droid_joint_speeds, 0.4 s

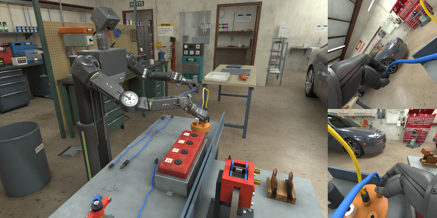R joints 52 -1 -54 51 32 -38 63, 666 102 153, 6 62 -78, 99 -10 0, 4, tips 16 28 104, 14 51 105, 6 38 53, -9 35 47, -18 35 43. L joints -14 58 8 108 10 -38 46, 517 489 218, 46 24 -86, -85 -18 -50, 11, tips 13 -27 104, 20 -50 106, 5 -51 105, -9 -36 47, -18 -35 43. Torso joints 826. Base. Camera 894 -1053 647, -37 86 -35, 92 39 -2

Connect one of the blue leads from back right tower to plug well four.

[-0.01, 0.01, 0.00, 0.05, -0.02, -0.02, 0.02, 1.00, 0.003, 0.021, -0.014, 0.006, -0.023, -0.014, 0.000, 0.000, 0.000, 0.000, 0.000, 0.000, 0.000, 0.000, 0.000, 0.00, 0.00, 0.00, 0.00, 0.00, 0.00, 0.00, 1.00, 0.000, 0.000, 0.000, 0.000, 0.000, 0.000, 0.000, 0.000, 0.000, 0.000, 0.000, 0.000, 0.000, 0.000, 0.000, 0.000, 0.000, 0.000, 0.000]
